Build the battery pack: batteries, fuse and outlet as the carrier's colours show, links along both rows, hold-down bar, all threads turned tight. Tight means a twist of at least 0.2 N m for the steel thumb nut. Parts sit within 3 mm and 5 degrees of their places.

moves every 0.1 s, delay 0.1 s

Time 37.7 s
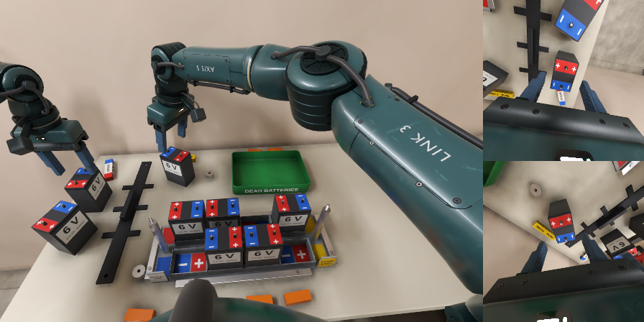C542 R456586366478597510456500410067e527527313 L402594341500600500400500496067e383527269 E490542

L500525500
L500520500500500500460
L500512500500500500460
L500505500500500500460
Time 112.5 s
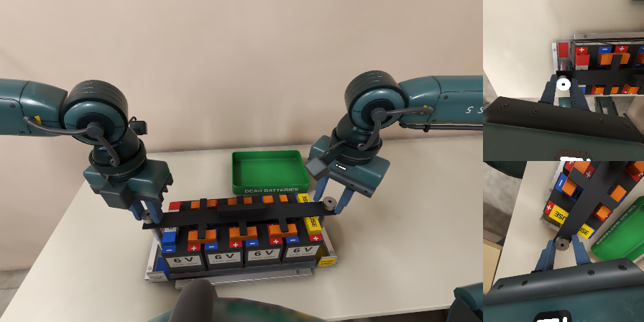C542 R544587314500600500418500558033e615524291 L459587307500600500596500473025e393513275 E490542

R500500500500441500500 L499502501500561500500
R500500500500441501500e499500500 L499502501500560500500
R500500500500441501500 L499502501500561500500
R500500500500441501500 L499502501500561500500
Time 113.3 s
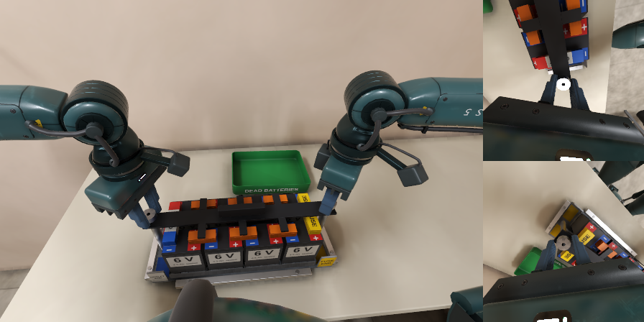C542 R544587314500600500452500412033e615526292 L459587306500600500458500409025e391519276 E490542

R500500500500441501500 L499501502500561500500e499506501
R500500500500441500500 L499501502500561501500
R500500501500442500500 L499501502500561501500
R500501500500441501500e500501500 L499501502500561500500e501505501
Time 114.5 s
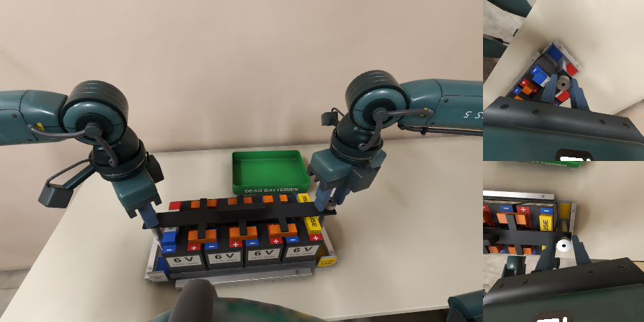C542 R545587314500600500589501545033e616529291 L458587306500600500439500580025e390524277 E490542

hold
hold
R500500500
R500500500500500500467 L500501502500500500510
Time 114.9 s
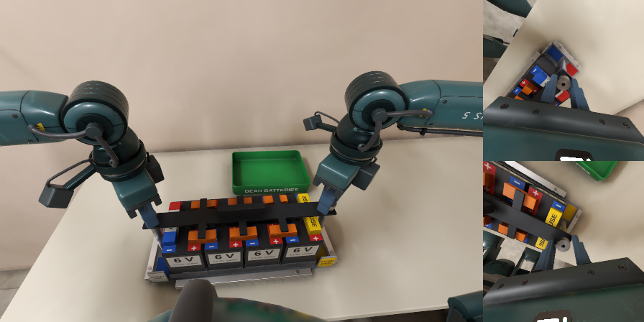C542 R545587314500600500571500571033e616529292 L458588306500600500439500580025e390524277 E490542

L500501502500500500508
hold
hold
R500500501500504500500 L500499500500496500500
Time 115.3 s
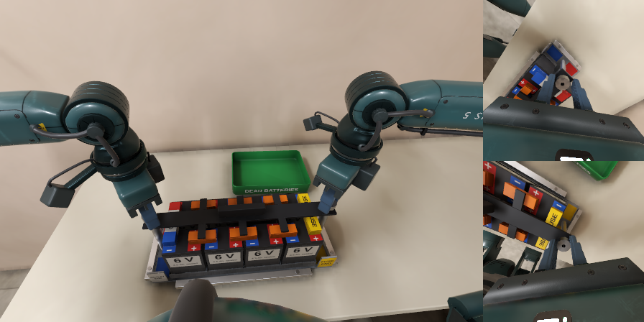C542 R544587314500600500571501571025e616529291 L458588307500600499439500580033e390525277 E490542

R500500501500524499500 L500499500501477500500
R500500501500545499500 L500500500501455500500
R500500500500556500500e500497499 L500500500500444500500e501494499
R500500500500559500500 L500500500500441500500
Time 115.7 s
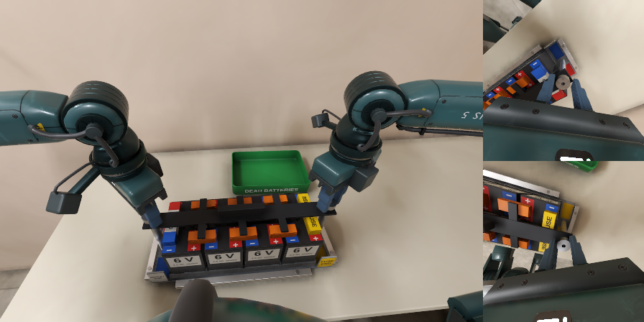C542 R544587314500600499589500545025e616529292 L458588307500600500418500557033e390524277 E490542

R500500500500559499500 L500500500500441500500
R499500500500559499500 L500500500500441500500e501493499
R499500500500559499500 L500500500500441500500
R499500500500559500500e498495500 L500500500501441500500
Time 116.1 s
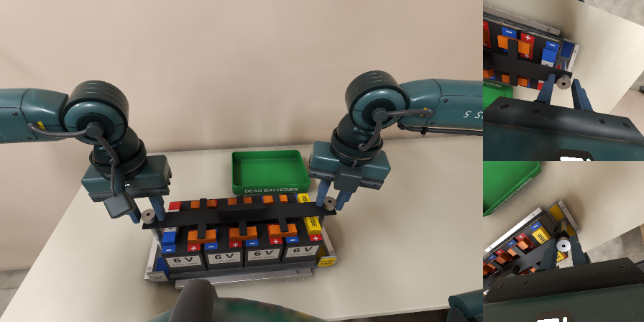C542 R545587314500600499593500463025e616528291 L458587307500600500403500476033e391521277 E490542

R498500500500560500500 L499501500501441500500
R498500501500560500500 L499501500500441500500
R498500501500559500500 L500500500500441500500e501493499
R498500501500559500500 L500500501500440500500
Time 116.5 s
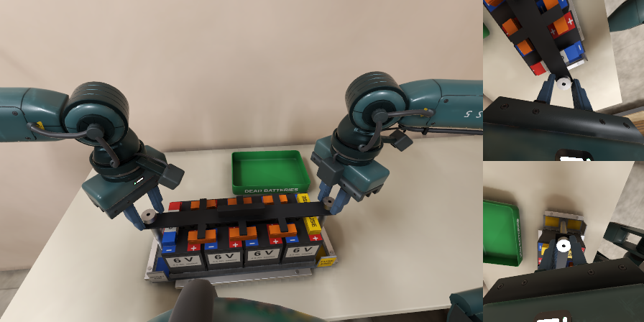C542 R545587314500600499534499406025e616527291 L458588307500600500453500412033e391520277 E490542

R498500501501559500500e499496500 L500500501501441500500
R499500502500559499500 L500501500500441500500
R499500502500559499500 L500500500500441500500e502491498
R499500502500560499500 L499500500500440500500
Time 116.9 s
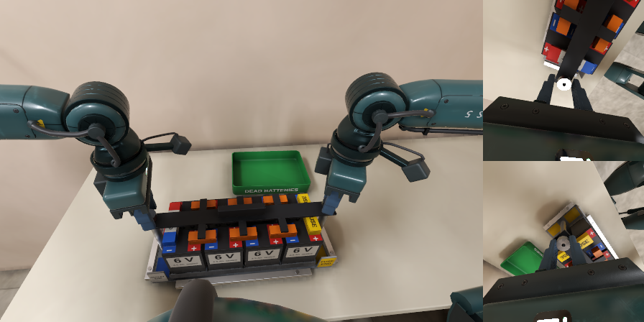C542 R545587314500600499452499412024e616526291 L458588307500600500535500406033e392517276 E490542

R499500502501560500500e500497499 L500500500501441500500
R499500501501559499500 L500500500501442500500
R499500501501560499500 L500500500500441500500
R499500501500560499500e499496500 L500500501500440500500e504490499
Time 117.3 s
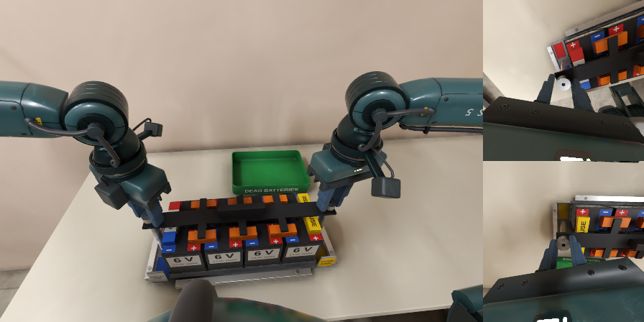C542 R545587314500600499403500478024e615525291 L458587307500600500593500464033e393513276 E490542

R499500501500559499500 L500500501500441500500
R499500501500559499500 L499500500500441500500
R499500501500559499500e499496500 L500501500500441500500e505489499
R499500501500559499500 L500501500500441500500
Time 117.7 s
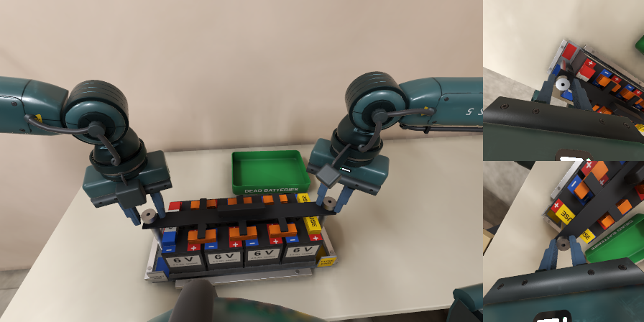C542 R545587314500600499413500550024e615524291 L458587307500600500593500537033e394510275 E490542

R499500501500559499500 L500500500500441500500
R499500501500556500500 L499500500500444500500
R499500502500535500500e499496500 L499500500500465501500
R499500502500514500500 L500500500500486501500
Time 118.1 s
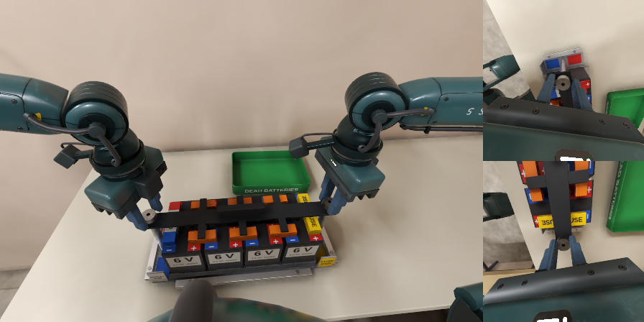C542 R545587314500600500488500599023e615524291 L458588307500600500525500597033e396506274 E490542

L500500500500498500500
hold
R499500502500500500510 L500501501500500500467
L500501501500500500500
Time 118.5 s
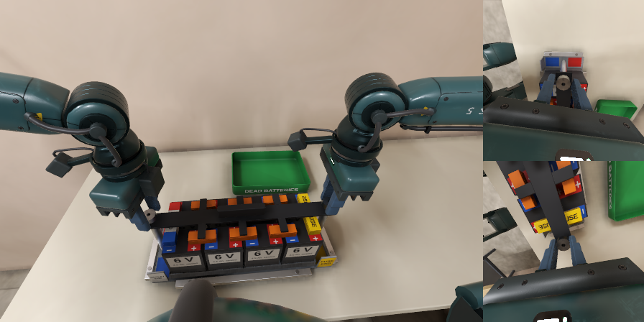C542 R545588314500600499501501600023e615523291 L458588307500600500513500599033e397505274 E490542

hold
hold
R500500499500496500500 L499500501500504500500
R500500499500476500500 L499500501500524500500
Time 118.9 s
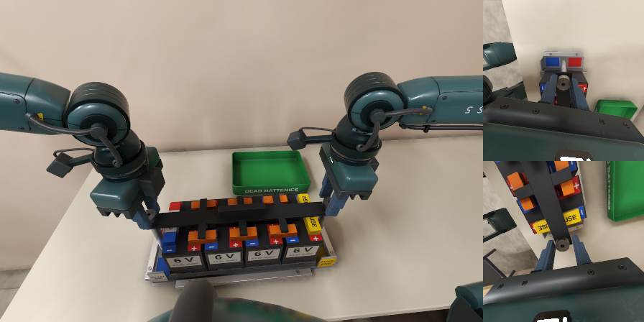C542 R545587314500600499501501600033e615523291 L459588306500600500513500599025e397505274 E490542

R500500500500455501500 L499500501500545500500e496507500
R500500501500443501500 L500500501500557500500
R500500500500442500500e501500500 L500500501500559500500
R500500500500441500500 L500500501500560500500
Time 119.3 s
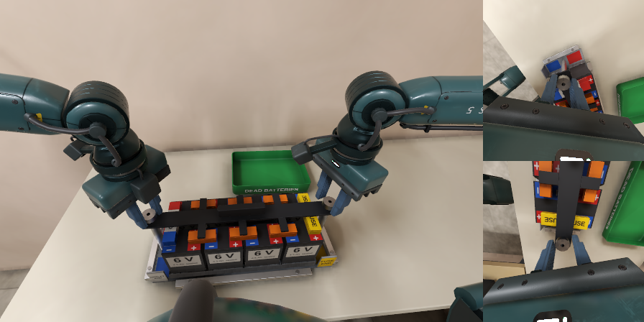C542 R544587314500600499450500587033e615524291 L458587306500600500561500579025e395507275 E490542

R500500500500441501500 L500500501500559500500
R500501500500440501500 L500500501499560500500e496508501
R500500500500441501500 L500500501499560500500
R500500500500441500500e500501501 L500500501500559500500
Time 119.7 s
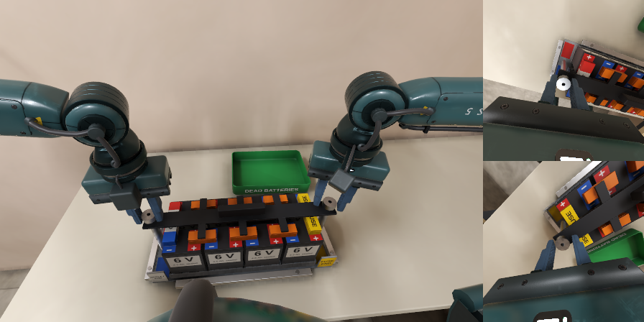C542 R545587314500600499402500520033e615525291 L459588306500600500600500506025e394511275 E490542

R500500501500441501500 L500500501500558500500
R500500500500441501500e499499500 L500500501500559500500
R500500500500442501500 L500500501500559500500
R500500500501441501500 L500500501500560499500e498506500
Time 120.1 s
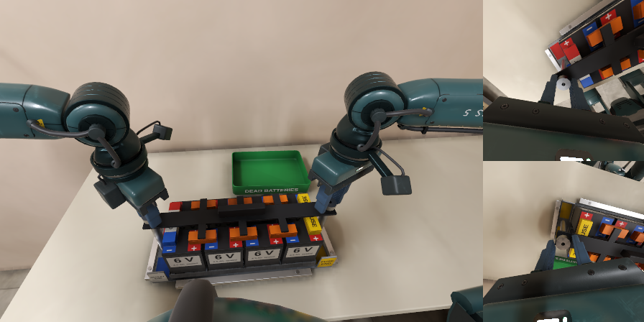C542 R545587314500600499420499441033e615526291 L458588306499600500571500430025e392515276 E490542

R500501500500441500500 L500500501499559500500
R500500500500441500500 L500500501499559500500
R500500501500441501500e500501500 L500500501499559500500
R501500500500440501500 L500500501500559499500
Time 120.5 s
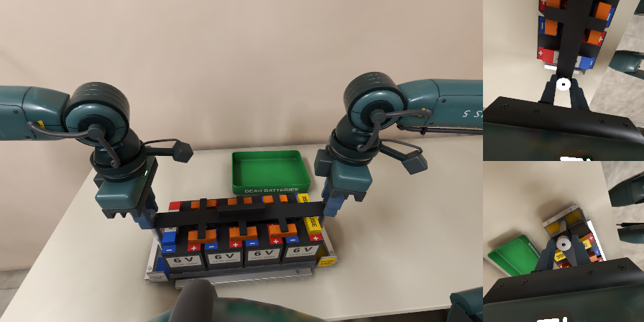C542 R544587314500600500491500400033e615527292 L458588306499600500494500400025e391518276 E490542

R500500500500440501500 L500500501500559500500e498504500
R500501500500441500500 L500500501500559500500
R500500501500441500500e499500501 L500500501500560500500
R500500500500441500500 L500500501499559500500
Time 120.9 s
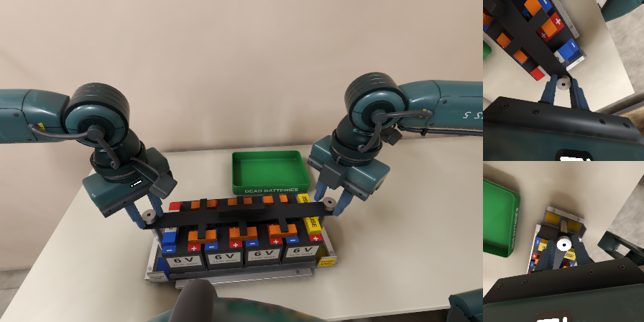C542 R545587314500600500569500428033e616528291 L458588306500600500421500438025e391521277 E490542

R500500500500441501500 L500500501499559500500e500504501
R500500500500441501500 L500500501500559500500
R500500501500441501500e500500500 L500500501500559500500
R500500501500441500500 L500500501500559500500
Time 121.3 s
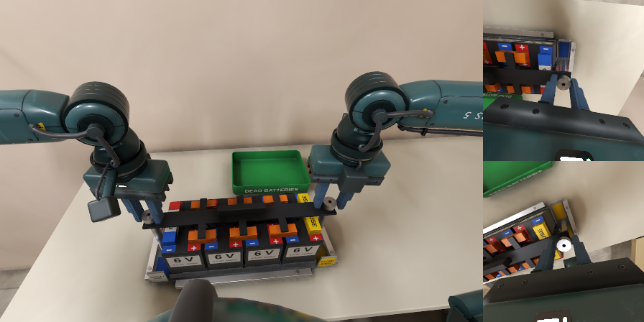C542 R545587314500600500600500504033e616528291 L458588306500600500402500518025e390523277 E490542

R500500500500445500500 L500500501500556500500
R500500500500464500500 L500500501500536500500
hold
L499500501500502500500
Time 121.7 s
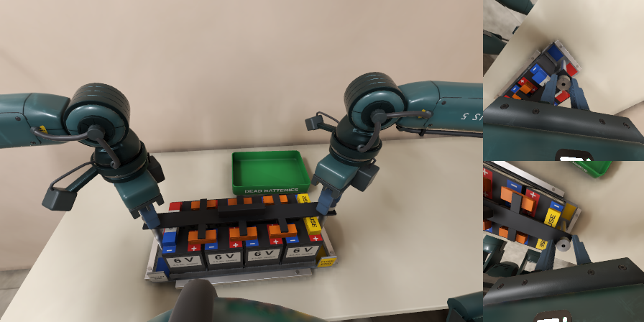C542 R545587314500600499573500569033e616529292 L459588306500600500438500578025e390526277 E490542

hold
R500501500500500500500
hold
R500500500500500500467 L500500501500499500510
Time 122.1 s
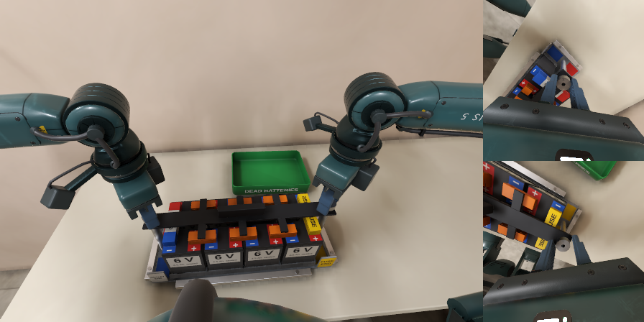C542 R545588314500600500571500570033e616529292 L458588306500600500440500580025e390526277 E490542

L500500501500499500508
hold
R500500501 L500500500500500500500
R500500501500504500500 L500500500500496500500
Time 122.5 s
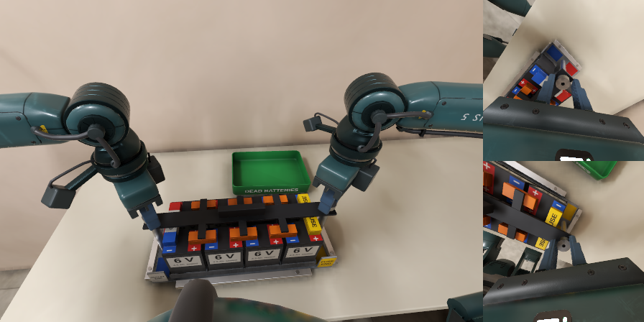C542 R545588314500600499571500570024e616529292 L459588307500600500439500579033e390526277 E490542

R500500501500524500500 L500500500500477500500e501494499
R500500501500545500500e500496499 L500500500500455500500
R500500501500557499500 L500500500500443500500
R500500500500558499500 L500500500500441500500
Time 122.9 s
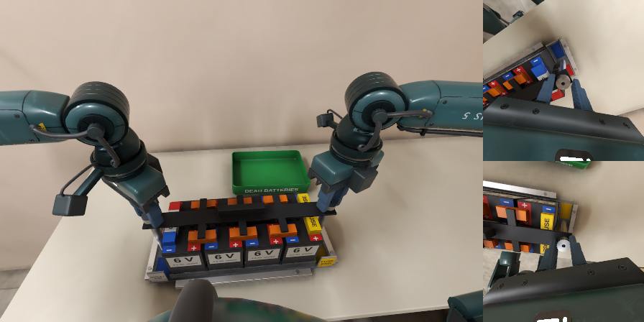C542 R545588314500600499594500535023e616529291 L458588307500600500412500547033e390524277 E490542

R500500500500558499500 L500500500500441500500
R499500500500559499500e499497500 L500500500501441500500e501494499
R499500500500560499500 L500500500501441500500
R499500500500559499500 L500500500500441500500
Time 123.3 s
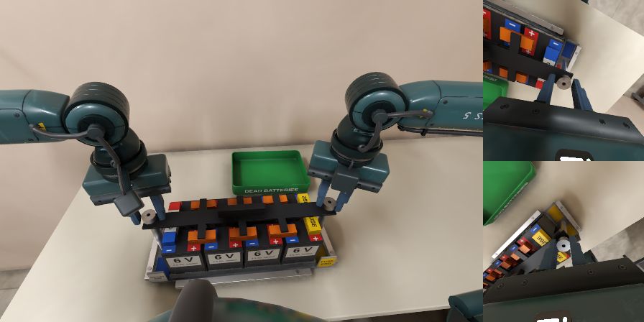C542 R545587314500600499588500453023e616528291 L458588307500600500406500466033e390522277 E490542

R499500501500559499500e499496500 L499500500500441500500e500493499
R498500501500559500500 L499500500500441500500
R498500501500560500500 L500500500500441500500
R498500501500560500500 L500500501500440500500e502493499
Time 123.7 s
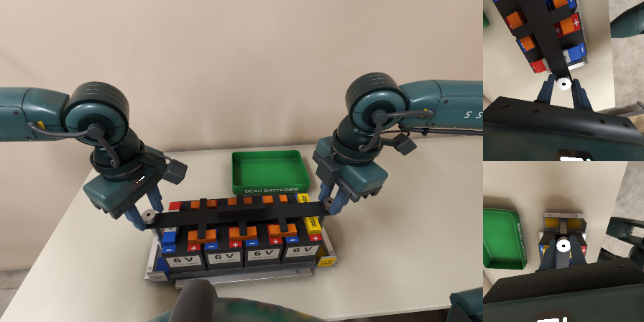C542 R545588314500600499524499403023e616527291 L458588307500600500463499407033e391519277 E490542

R498500501500559499500e499496501 L499500501501440500500
R498500502500559499500 L499500500501441500500
R498500502500559500500 L500501500500441500500
R498500502501559500500e499497500 L500501500500441500500e503492499
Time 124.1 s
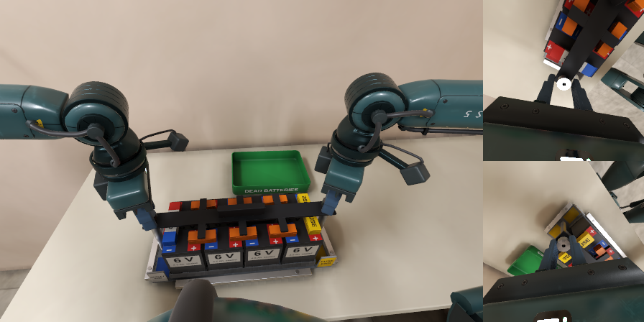C542 R545588314500600499452499412024e616526291 L458588307500600500536500407033e392517276 E490542

R498500503501559500500 L500500500500441500500
R498500503501560499500 L500500500500441500500
R499500503501559499500e500496500 L500501501500441500500
R499500503501559499500 L500501501500440500500
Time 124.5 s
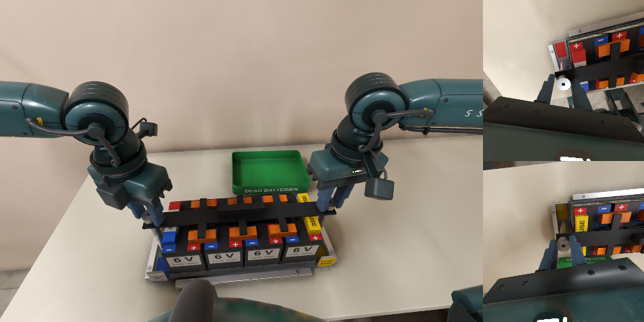C542 R545587314500600499401500488024e616526291 L458588307500600500597500474033e393514276 E490542

R499500503501560499500 L500500500501441500500e504489498
R499500503501560499500 L499500500500441501500
R500500503500559499500 L500500501500441500500
R500500503500559499500e499495500 L500500501500441500500e505489498
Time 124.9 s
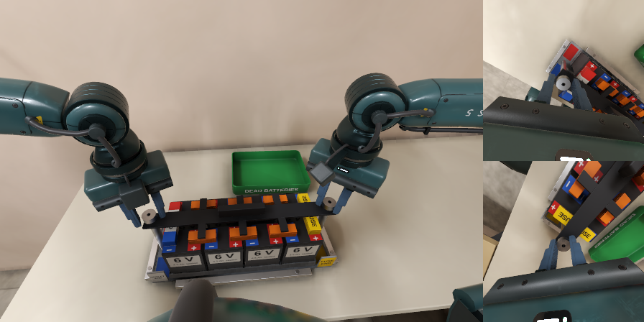C542 R544588314500600499425500566023e615525291 L458588307500600500583500556033e394510275 E490542

R500500502500559499500 L500500500500441500500
R500500502500555499500 L500500500500445501500
R500500502500536499500 L500501500500464500500
R500500502500515499500
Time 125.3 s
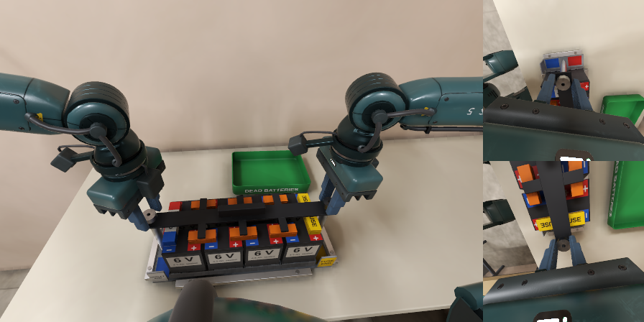C542 R544587314499600499495501600023e615523291 L459588307500600500518500598033e396506274 E490542

L499500500500498500500
hold
R500500502500499500510 L500500501500500500467
hold
